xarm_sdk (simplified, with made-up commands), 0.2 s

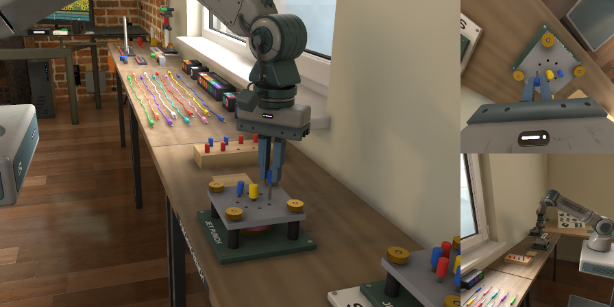R 586 -209 123, 0 0 -100, -74 68 0, 11. Base. Camera 327 -883 428, 25 90 -35, 96 -26 2
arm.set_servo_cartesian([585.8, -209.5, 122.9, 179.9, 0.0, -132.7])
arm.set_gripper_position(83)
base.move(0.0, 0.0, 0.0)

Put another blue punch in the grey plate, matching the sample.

arm.set_servo_cartesian([586.7, -210.6, 118.8, 179.9, 0.0, -132.7])
arm.set_gripper_position(0)
